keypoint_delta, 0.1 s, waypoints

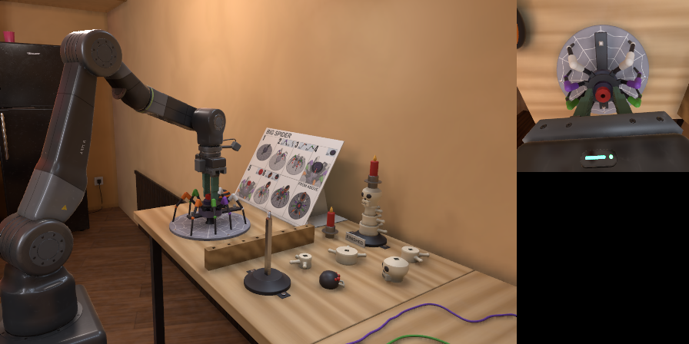R -139 328 1140, 0 100 0, 59 0 -81, 37. Base. Camera 427, 0 22 98, 100 -2 0

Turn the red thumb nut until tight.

R500500500497499499500499501 B501499500
